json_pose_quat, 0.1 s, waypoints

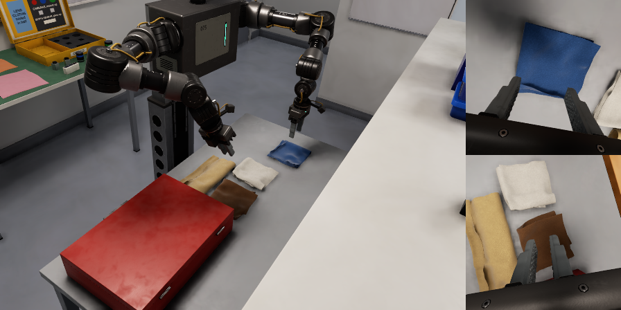R 459 -304 211, 22 41 -88, 97 0 24, 19. L 512 116 111, 0 -4 -100, 5 -100 4, 62. Base. Camera 1027 -1113 941, -45 66 -60, 80 60 7
{"right": {"position": [0.459, -0.304, 0.211], "rotation": [0.065, -0.669, -0.704, -0.231], "gripper": 0.019}, "left": {"position": [0.512, 0.116, 0.111], "rotation": [0.022, 0.999, 0.024, 0.001], "gripper": 0.062}, "base": [0.000, 0.000, 0.000]}

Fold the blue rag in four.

{"right": {"rotation": [0.066, -0.670, -0.704, -0.229]}, "left": {"position": [0.512, 0.116, 0.061], "rotation": [0.029, 0.999, 0.024, 0.001]}}
